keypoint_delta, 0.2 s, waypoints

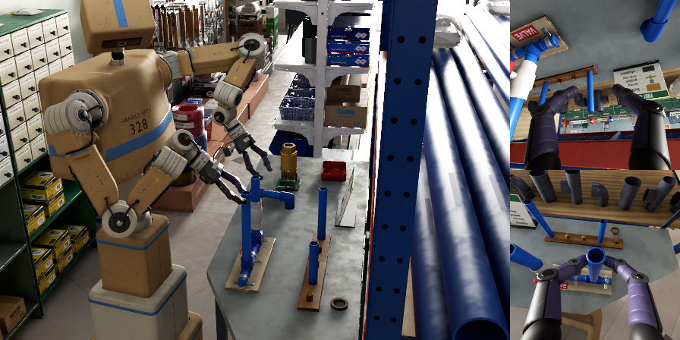R -40 770 1528, 75 66 -9, -12 0 -99, 19, tips 0 -17 145, 0 19 146. L 21 835 1842, 55 79 -25, 45 -3 89, 52, tips 0 35 146, 0 -34 146. Base. Camera 1899, 0 41 91, 100 1 0

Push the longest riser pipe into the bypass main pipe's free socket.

R499505500498500485501500514t500534480i500452467 L500500500501500504497500496i500499500
